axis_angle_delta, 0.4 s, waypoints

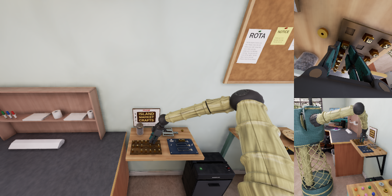R 739 -239 39, 8 36 -93, -97 25 1, 27. Base. Camera 139 -25 728, 88 -24 -41, -26 -96 0

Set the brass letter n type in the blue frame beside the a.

position: 0.0 -0.1 -0.1; gripper: 0.9
base: 0.0 0.0 0.0
